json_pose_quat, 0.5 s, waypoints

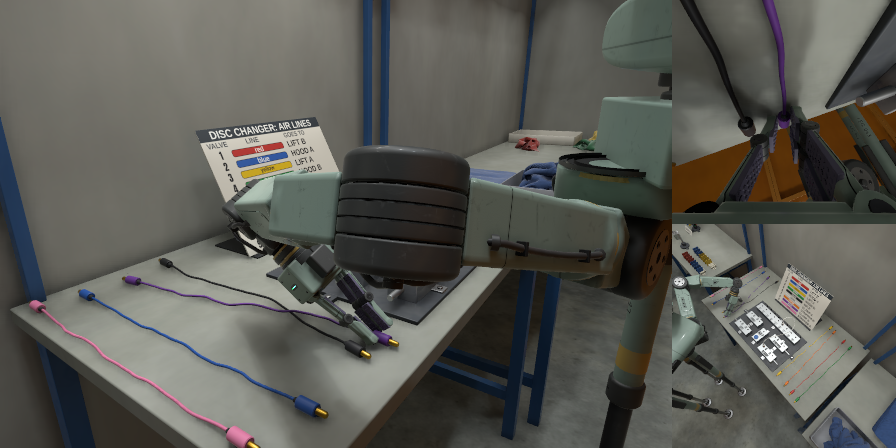R 519 18 23, -74 10 -67, -42 -84 33, 15. Base. Camera 438 567 362, 22 -93 -31, -97 -22 -2
{"arm": {"position": [0.519, 0.018, 0.023], "rotation": [0.066, 0.871, -0.272, -0.403], "gripper": 0.015}, "base": [0.000, 0.000, 0.000]}

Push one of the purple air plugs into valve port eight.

{"arm": {"position": [0.519, 0.017, 0.023], "rotation": [0.073, 0.871, -0.273, -0.402], "gripper": 0.000}}
